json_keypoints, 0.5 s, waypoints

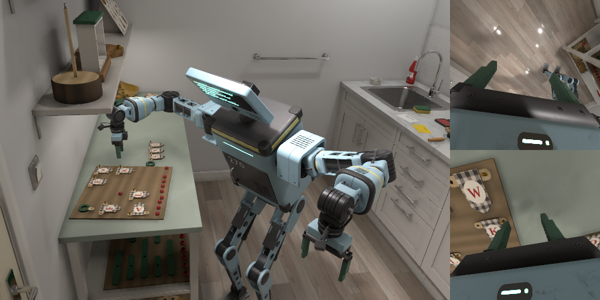R 367 -615 65, -1 -1 -100, -64 -77 1, 63. L 428 579 214, 0 0 -100, 0 -100 0, 110. Base. Camera 1192 918 977, -64 -61 -47, -71 71 4
{"right": {"points": [368.9, -614.2, 184.8, 394.0, -583.2, 64.3, 340.7, -646.5, 65.3]}, "left": {"points": [428.0, 578.6, 334.1, 428.2, 513.7, 214.0, 428.0, 643.7, 214.1]}, "base": [0.0, 0.0, 0.000]}

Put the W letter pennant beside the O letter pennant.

{"right": {"points": [479.6, -591.4, 172.4, 506.6, -561.6, 52.0, 451.1, -622.9, 52.8]}, "left": {"points": [428.0, 578.6, 334.1, 428.1, 513.7, 214.1, 427.9, 643.7, 214.2]}}
